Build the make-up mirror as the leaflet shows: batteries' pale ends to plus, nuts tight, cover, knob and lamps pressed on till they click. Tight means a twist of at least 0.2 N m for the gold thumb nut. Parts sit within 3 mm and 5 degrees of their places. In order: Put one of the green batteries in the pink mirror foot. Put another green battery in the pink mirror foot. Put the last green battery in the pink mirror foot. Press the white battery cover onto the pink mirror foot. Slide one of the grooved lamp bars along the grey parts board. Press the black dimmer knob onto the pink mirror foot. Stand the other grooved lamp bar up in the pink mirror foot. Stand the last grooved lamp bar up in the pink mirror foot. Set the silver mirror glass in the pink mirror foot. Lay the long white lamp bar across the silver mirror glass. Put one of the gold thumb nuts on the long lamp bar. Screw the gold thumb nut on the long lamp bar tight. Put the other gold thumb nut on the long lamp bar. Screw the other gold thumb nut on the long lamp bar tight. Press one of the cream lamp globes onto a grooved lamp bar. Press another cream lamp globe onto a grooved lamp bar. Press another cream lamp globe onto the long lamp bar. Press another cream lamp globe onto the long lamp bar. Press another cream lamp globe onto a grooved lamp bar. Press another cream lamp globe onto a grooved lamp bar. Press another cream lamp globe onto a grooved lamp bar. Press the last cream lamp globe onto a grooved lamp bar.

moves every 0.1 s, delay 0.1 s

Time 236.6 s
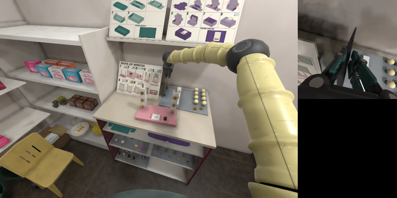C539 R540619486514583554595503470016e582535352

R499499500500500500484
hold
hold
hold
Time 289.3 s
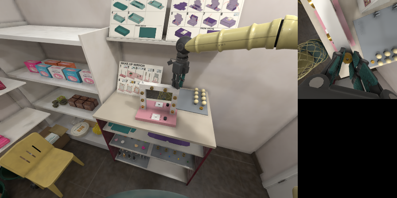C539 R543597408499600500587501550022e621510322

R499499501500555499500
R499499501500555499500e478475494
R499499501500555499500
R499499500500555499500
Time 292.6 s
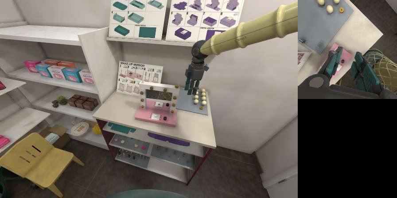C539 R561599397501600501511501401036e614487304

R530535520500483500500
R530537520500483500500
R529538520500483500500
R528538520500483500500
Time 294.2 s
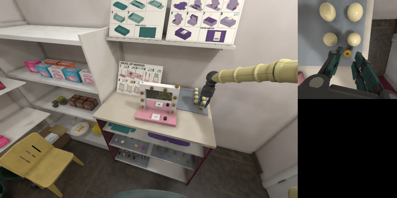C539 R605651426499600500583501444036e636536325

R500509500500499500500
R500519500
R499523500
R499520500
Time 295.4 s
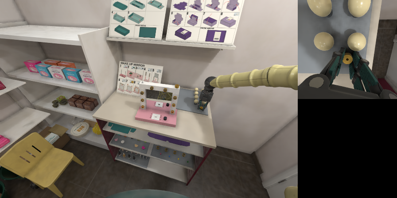C539 R605661426499600501583501444022e635541327

R499499500500500500493
R499499500500500500504
hold
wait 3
R500489500
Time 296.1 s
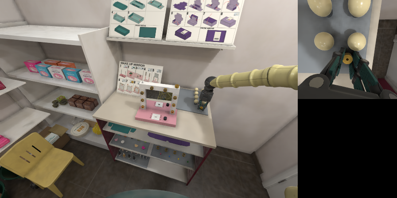C539 R605661426499600501583501444022e635541327

R498477500500499500500
R488467500500496500500
R477463501500492500500
R468463503500488499500
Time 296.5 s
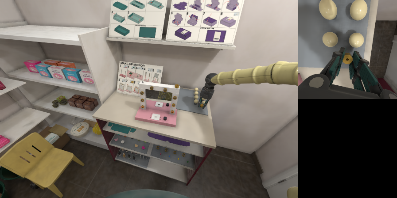C539 R604655426499600501584502445022e635537325

R462465503500485499500
R460467503499485500500
R459467503499486500500
R457469503500486500500
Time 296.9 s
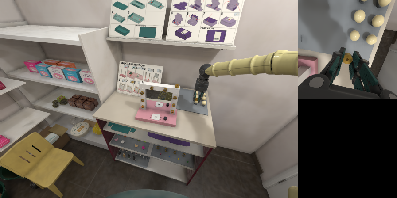C539 R588637427499600501594501465022e631529326

R456471503500486500500
R455472503500487500500
R455473504500488500500
R455474504500488500500e474487510
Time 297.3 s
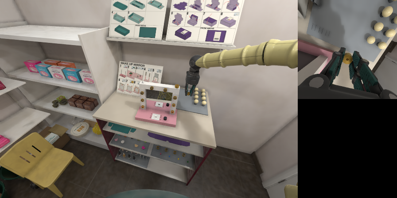C539 R572626428500600501599501483022e622523329

R455474504499488500500
R455473504499488500500
R456473504500488500500
R456472503500488500500
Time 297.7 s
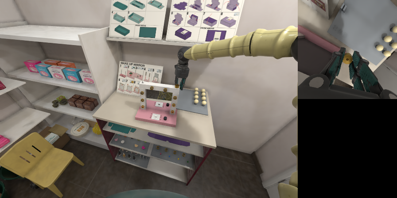C539 R550613430500600500600500503022e611518333

R456471502500488500500
R456471501500488500500
R455472499500487501500
R455476496500486501500
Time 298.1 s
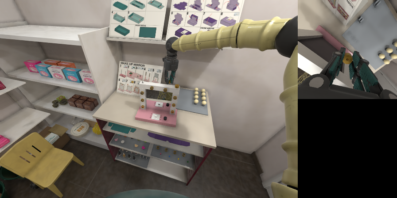C539 R531600431500600500598500522022e600514337

R453481493500486501500
R451488490500486500500
R449493489500487500500
R450497488500488501500
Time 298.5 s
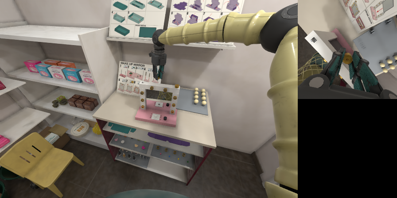C539 R510592428499600500591500542022e589512340

R453500488500489501500
R463502489500491501500
R473501492500493501500
R487500496
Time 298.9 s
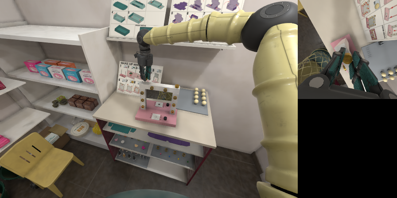C539 R491591423499600500583501556022e578512343

R496500499
hold
hold
hold
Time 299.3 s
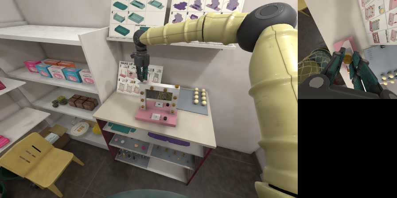C539 R487592422498600500581501559022e576513343

R500503499
R501507499
R501510500
R500511500
R499507500
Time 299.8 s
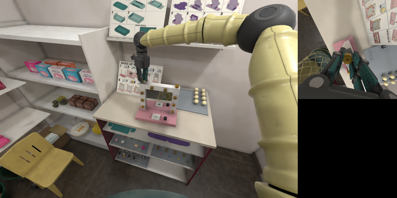C539 R487594422498600500581501559022e576514344

hold
hold
R499502500499521500507e491490496
R499502500499543499500
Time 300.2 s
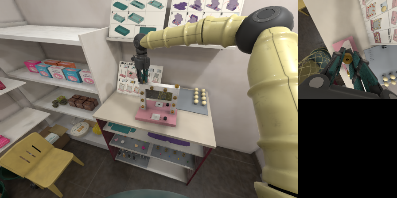C539 R487596422499600500581501559022e576515344

R499502500500552499500
R499502500500552499500
R499501500500552500500
R499501500500552500500
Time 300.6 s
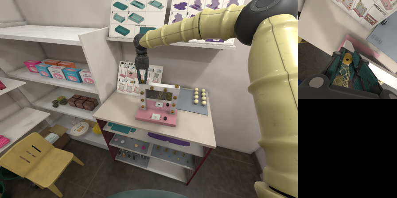C539 R487596422499600500600501492023e570507341

R499501500499552499500
R499501500499552499500e476482489
R499501500500552499500
R499501499500552499500
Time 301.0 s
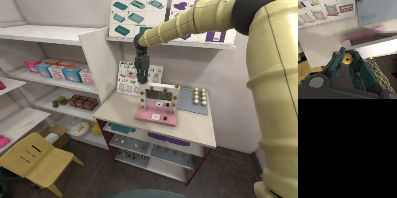C539 R487596422499600499564500423023e562500336

R499501499500552499500
R499501499499552499500e470485488
R499501499499551499500
R499501499499548499500
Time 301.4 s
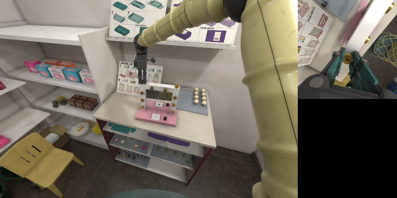C539 R487596422498600500491499400023e551493331

R499501499500530499500
R499501499500510499500
hold
hold
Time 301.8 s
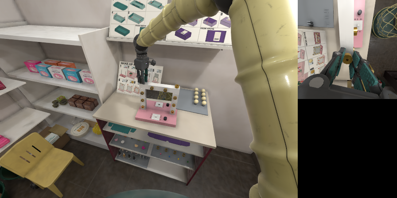C539 R487596422499600500447499415022e543490328

R499501499499478500510e519509509
R498502499499455500500e550525523
R500501501500446501500e562536529
R503500502500445501500
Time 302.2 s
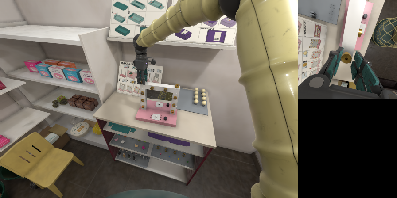C539 R487596422500600499477499403033e553494332

R501499500500445501500
R497498499500445501500
R498499500500445501500
R502501501500445501500
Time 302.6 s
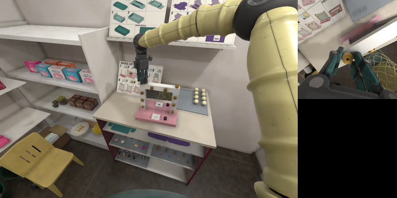C539 R487596422499600499556500417033e568505340

R502501500500448500500
R499500499501452500500e510512506
R498499499501452501500
R499500500500449500500e510514506
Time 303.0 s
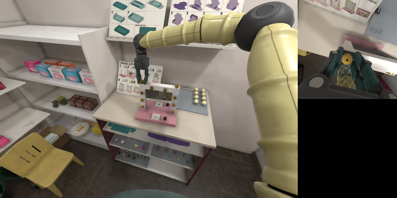C539 R487596422499600500598501482033e574513343

R501501501500447500500
R500501500500447500500
R500499499500448500500
R499499499500448500500
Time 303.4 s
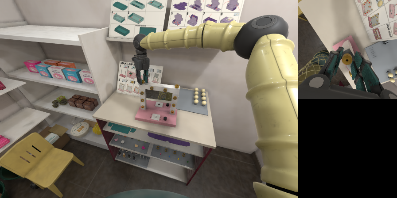C539 R487597422499600500582501557033e579520346

R500500500500448501500
R500501500500448500500
R500500500500447500500
R499500500500447500500
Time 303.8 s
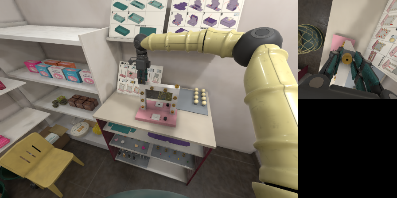C539 R487596422499600500517501599033e582527349

R500500500500448500500
R500501500500448500500
R499500500500448501500
R499500500500448500500
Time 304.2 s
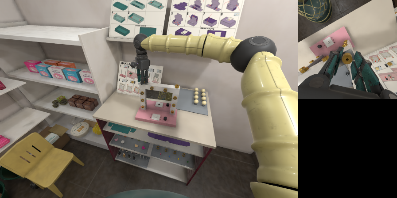C539 R487596422499600499441500581033e584534351

R500500499501448500500
R500501500501448500500
R500499500500448500500
R500500500500448500500
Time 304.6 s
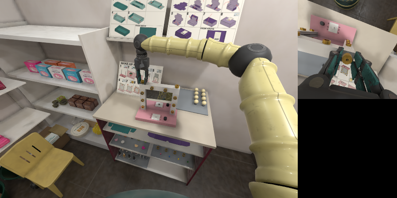C539 R487597422499600500401499515033e586539353

R499501500500448500500
R500500500500463500500
R500499499500485500487
R499500499500513500500e498484495
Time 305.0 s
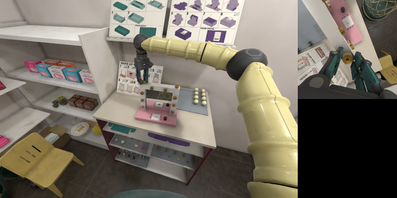C539 R487597422499600499415499447033e586543354

R499500499500537500500e495475493
R499499500500549499500
R499499500500553499500
R499499500500553500500
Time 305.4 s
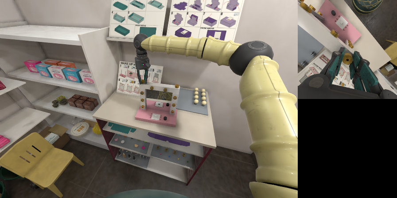C539 R487596422499600499401499488024e585536352

R499499500500553500500
R499499500500553500500
R499499500500552500500
R499499500500552500500e493481494
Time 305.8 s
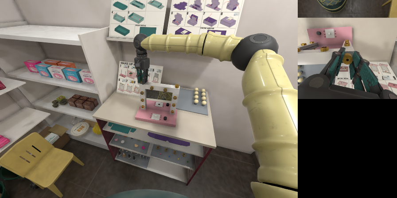C539 R487596422499600499416499555024e583530350

R499499500500553500500
R499499500500553499500
R499499500499552499500
R499499500499552500500
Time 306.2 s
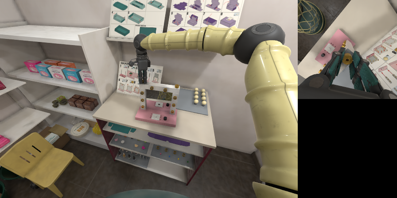C539 R487597422499600500481500598024e581523348

R499499500500554500500
R499499500500554500500
R499499500500550499500
R499499500500547499500e491487495
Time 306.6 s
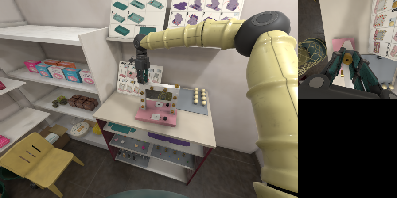C539 R487597422498600499566502576023e577516345

R499499500500549500500
R499499500500552500500
R499499500500554499500
R499499500500555499500
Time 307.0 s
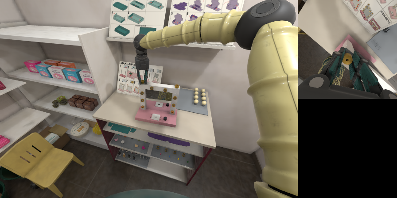C539 R487597422498600499599502510023e572510342

R499499500500555499500e480479488
R499499499500555499500
R499499499500555499500
R499499499499555499500e474482487
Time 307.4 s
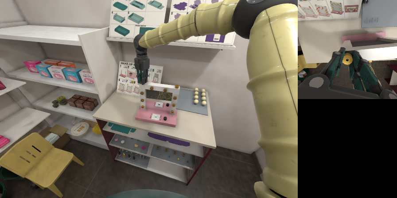C539 R487597422499600500574501433023e565502338

R499499499499555499500
R499499499500555499500
R499499499500554499500
R499499499499554499500
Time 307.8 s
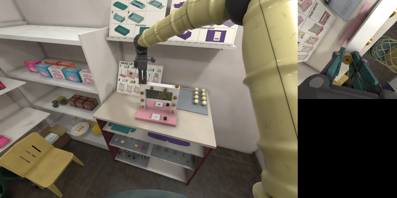C539 R487596422498600500500500400023e554494332

R499499499499538499500e475490490
R499499499500516499500
hold
hold
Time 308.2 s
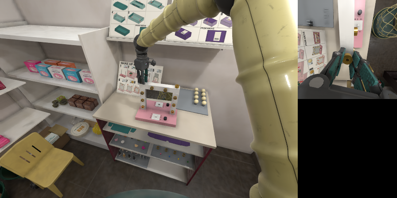C539 R488597422499600500447499415023e545490328

R499499499500476500510e523510510
R499499499500453500500e551525523
R500499500500445501500
R503500502500445501500
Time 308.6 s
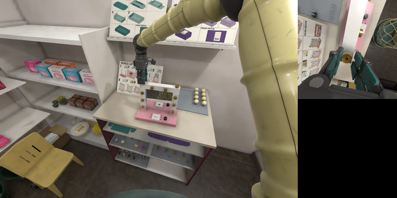C539 R487596421500600500479500402033e555495333

R499500500500444501500
R498499499500445500500
R500500500500445500500
R501501501500445501500
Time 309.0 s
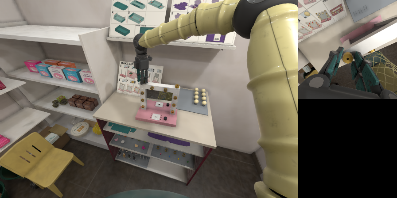C539 R487596422499600500558500419033e567504339

R500501500500445501500
R500500500500446500500
R500500499500449500500e509512506
R500500500500453500500
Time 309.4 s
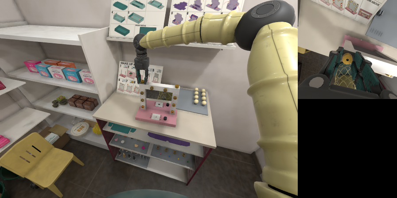C539 R487596422499600499599501489033e574513343

R499499500501453500500
R499500500500450501500
R500501500500448501500
R501501500500448500500
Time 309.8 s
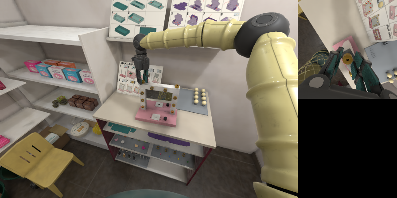C539 R487596422499600499581501559033e578519346

R500500499500448500500
R499500500500448500500
R500500500500448500500
R500500500500447500500
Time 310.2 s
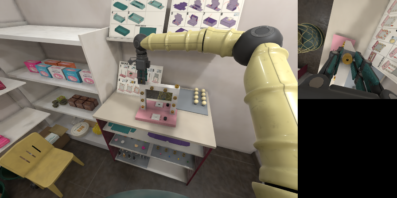C539 R487596422499600499515501599033e582526349

R500499500501447501500
R499500500500448501500
R500500500500448500500
R499501500500448500500
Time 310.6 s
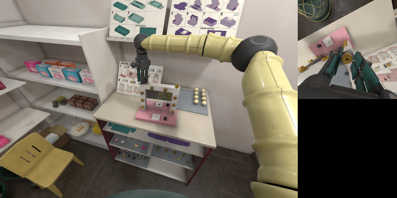C539 R487596422499600499440500580033e584533351

R499500499501448500500
R500500499501448500500
R500500500500448500500
R500500500500448500500
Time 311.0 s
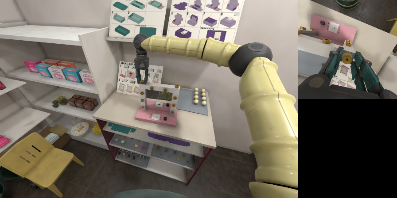C539 R487596422499600500401499513033e586538352

R499500500500449500500
R500500500500465500500
R500499500500488500487
R500500500500515500500
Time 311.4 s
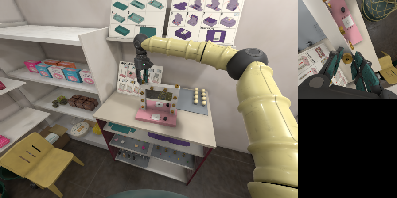C539 R487596422499600499415499447033e586543354

R500500499500539500500
R500500500500550499500
R500500500500553499500
R499500500500553500495
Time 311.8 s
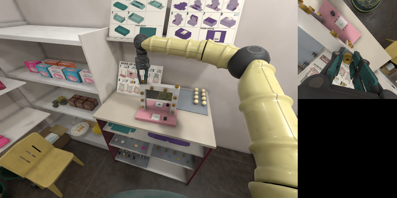C539 R487596422499600499401499490024e586540353

R499500500500552500500
R499500500500552500500
R499500500500553500500
R499500500500553500500
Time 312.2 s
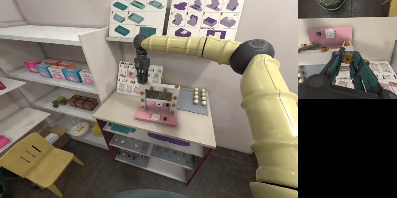C539 R487596422499600500417499556024e585534351

R499500500499552500500
R499500500499552500500
R499500500500552499500e492482494
R499500500500552499500
